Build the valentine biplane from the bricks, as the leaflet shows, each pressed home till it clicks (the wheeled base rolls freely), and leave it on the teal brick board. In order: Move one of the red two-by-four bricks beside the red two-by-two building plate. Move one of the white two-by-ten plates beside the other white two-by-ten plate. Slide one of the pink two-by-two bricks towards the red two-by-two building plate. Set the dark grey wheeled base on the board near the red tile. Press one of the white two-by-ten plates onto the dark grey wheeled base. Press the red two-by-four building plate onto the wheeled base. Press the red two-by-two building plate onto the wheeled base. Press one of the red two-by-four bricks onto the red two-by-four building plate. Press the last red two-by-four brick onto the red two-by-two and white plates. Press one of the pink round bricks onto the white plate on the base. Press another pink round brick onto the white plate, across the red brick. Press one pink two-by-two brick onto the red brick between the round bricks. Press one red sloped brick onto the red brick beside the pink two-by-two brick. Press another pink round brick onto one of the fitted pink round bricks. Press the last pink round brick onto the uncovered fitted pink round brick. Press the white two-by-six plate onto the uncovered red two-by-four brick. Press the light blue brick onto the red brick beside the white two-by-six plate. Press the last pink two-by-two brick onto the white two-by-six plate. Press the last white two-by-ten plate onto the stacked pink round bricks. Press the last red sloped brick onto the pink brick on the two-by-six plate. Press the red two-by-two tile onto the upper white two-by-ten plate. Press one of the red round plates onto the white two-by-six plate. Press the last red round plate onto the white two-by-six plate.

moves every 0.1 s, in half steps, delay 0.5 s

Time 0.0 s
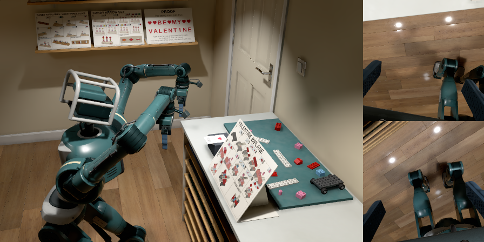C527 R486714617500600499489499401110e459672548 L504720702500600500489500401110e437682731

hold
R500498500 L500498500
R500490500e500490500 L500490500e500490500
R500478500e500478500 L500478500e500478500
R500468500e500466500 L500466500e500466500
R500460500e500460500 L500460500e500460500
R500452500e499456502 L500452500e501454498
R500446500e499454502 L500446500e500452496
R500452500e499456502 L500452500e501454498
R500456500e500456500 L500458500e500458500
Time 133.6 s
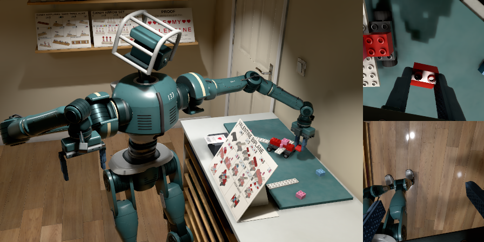C527 R426681511500600500415500448110e364660538 L653758679500600500561500421031e585674690

Re500498500 L493498526500432500500e488500517
L493500526500432500500
L493502523500432500500
L493504526500432500500
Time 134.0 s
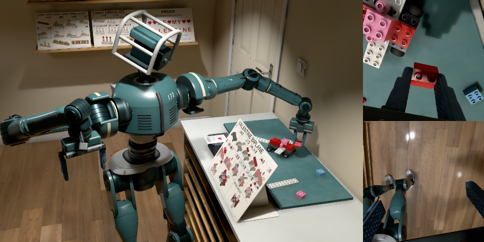C527 R426681511500600500415500448110e364660538 L651755684500600500591500459031e583672693

L494504520500434500500
L494504520501434502500
L495506518500438500500
L496508515500444500500
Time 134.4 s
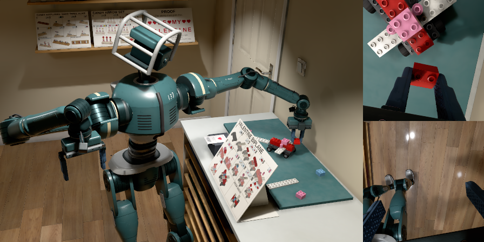C527 R426681511500600500415500448110e364660538 L650754689500600500600500508031e581671696

L496510511500458500500
L497514508500472500500
L500520504500486500500
L501524502
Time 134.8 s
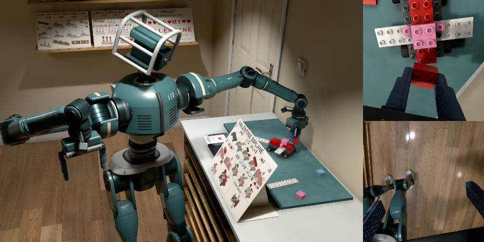C527 R426681511500600500415500448110e364660538 L648755694500600500584500554031e580670697

L500518500
L500508500500500500500
L500500500
hold
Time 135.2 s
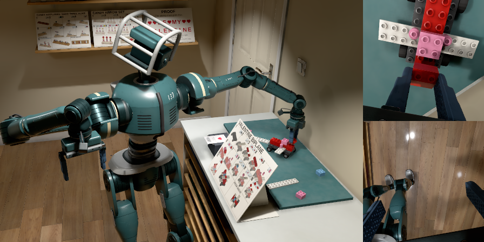C527 R426681511500600500415500448110e364660538 L648758696500600500566500575031e580670697

hold
L495500504
L492502506
L492504506501500502500
L495504503
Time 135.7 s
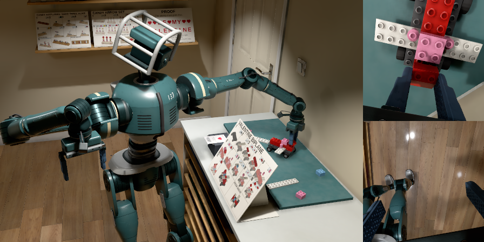C527 R426681511500600500415500448110e364660538 L648761696500600500565500576031e581671696

L498504501
L498504501
L498504501
L500504500
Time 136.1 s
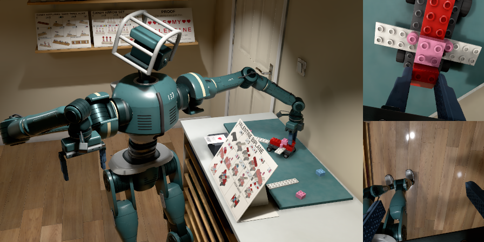C527 R426681511500600500415500448110e364660538 L647761697500600500565500576031e580671696

hold
L500502500
hold
hold
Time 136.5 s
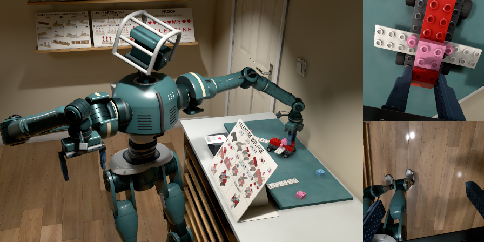C527 R426681511500600500415500448110e364660538 L646762697499600501565500576031e580671696

L500508500
L502514499
L500522500
L500528500
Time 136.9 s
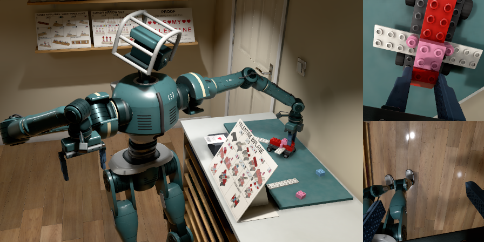C527 R426681511500600500415500448110e364660538 L646762697499600501565500576031e581671696

L500524500
hold
L502514499
L500504500
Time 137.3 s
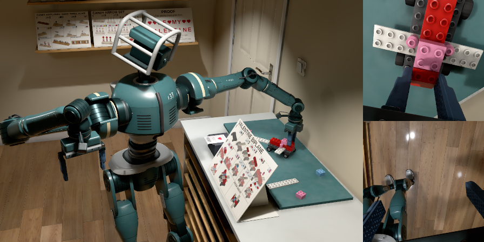C527 R425681511500600500415500448110e364659538 L646763697500600500565500576031e581672695

L500502500
hold
hold
hold
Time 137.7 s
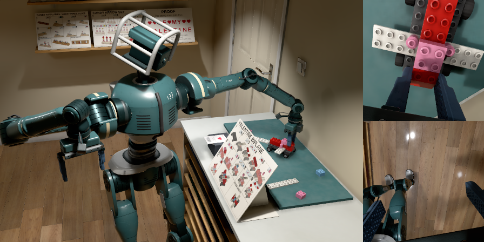C527 R425682510500600500415500448110e364660538 L646763697500600501565500576031e581672695

L500502500500500500510
L500502500500500500509
hold
hold
